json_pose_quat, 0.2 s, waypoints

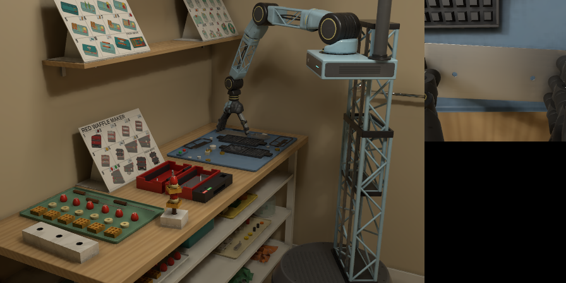R 487 -612 31, 0 1 -100, 85 -53 -1, 152, tips 0 -89 177, 30 90 178, 0 87 179, -30 88 179. Camera 612 2224 825, 0 -96 -29, -100 0 0
{"arm": {"position": [0.487, -0.612, 0.031], "rotation": [0.003, -0.875, -0.485, 0.001], "gripper": 0.152, "thumb": [0.000, -0.089, 0.177], "index": [0.030, 0.090, 0.178], "middle": [0.000, 0.087, 0.179], "ring": [-0.030, 0.088, 0.179]}}

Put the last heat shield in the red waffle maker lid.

{"arm": {"position": [0.488, -0.611, 0.040], "rotation": [0.002, -0.875, -0.485, 0.000], "thumb": [0.000, -0.097, 0.173], "middle": [0.000, 0.095, 0.176], "ring": [-0.030, 0.094, 0.176]}}
